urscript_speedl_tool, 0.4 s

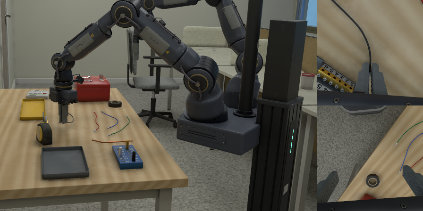R -47 256 1878, 0 100 0, -58 0 -82, 110. L -337 474 1589, 0 100 0, 77 0 -64, 4. Camera 1309, 1 24 97, 100 -5 0

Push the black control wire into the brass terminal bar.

speedl(in_tool([0.000, 0.000, 0.000, 0.00, 0.00, 0.00]), a=5) # right
rq_move(0) # right
speedl(in_tool([-0.019, -0.013, 0.006, 0.01, 0.00, 0.98]), a=5) # left
rq_move(255) # left
